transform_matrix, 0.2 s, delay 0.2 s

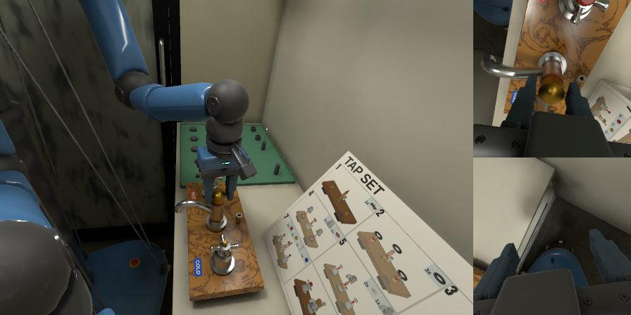R 344 -463 132, 18 -16 -97, -68 -73 0, 94. L 444 -113 141, 0 0 -100, 95 32 0, 40. Base. Camera 433 -507 511, 8 83 -56, 99 -2 11
right matrix: 0.710 -0.679 0.184 0.344 -0.659 -0.734 -0.165 -0.463 0.247 -0.004 -0.969 0.132; gripper: 0.094
left matrix: -0.320 0.947 -0.001 0.444 0.947 0.320 0.002 -0.113 0.003 0.000 -1.000 0.141; gripper: 0.040
base: 0.000 0.000 0.000

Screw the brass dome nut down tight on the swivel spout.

left matrix: -0.275 0.961 -0.001 0.444 0.961 0.275 0.003 -0.113 0.003 0.000 -1.000 0.141; gripper: 0.023
